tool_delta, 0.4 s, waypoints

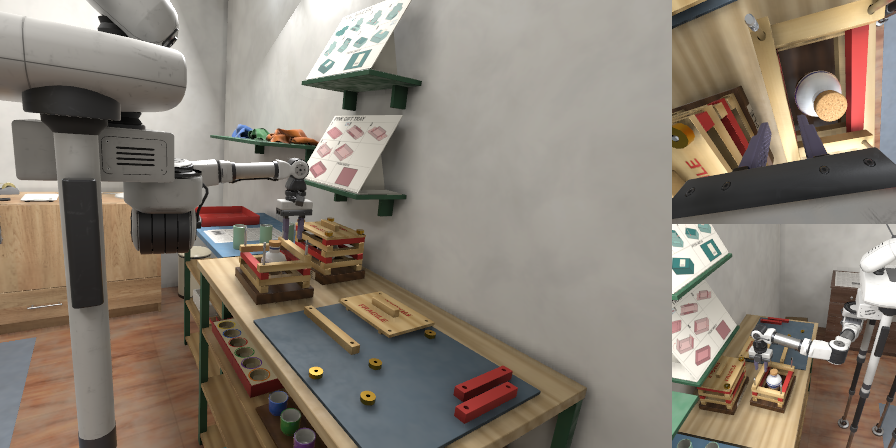R -116 320 1215, 1 100 0, -87 1 -49, 38. Base. Camera 490, 2 21 98, 100 -9 0

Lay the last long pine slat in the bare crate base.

R447500482500489500500 B500500500
